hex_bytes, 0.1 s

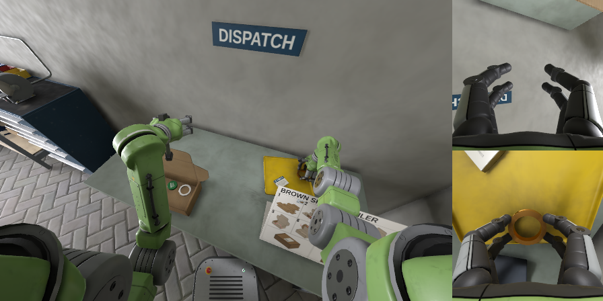R 460 779 470, -8 100 1, 12 0 99, 51, tips 19 -34 146, 18 33 146, -18 35 146, -18 -36 146. L -176 353 425, 0 47 88, -100 0 0, 54, tips 18 35 147, 18 -35 147, -18 -35 147, -18 35 147. Base. Head 0 50. Camera 810, 0 77 64, 100 0 0

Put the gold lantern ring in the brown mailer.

8307F77087D87E77B7B7680080080080080080080080080080080080080080080080080080091C800800800800800800800800800800800800800800800800800
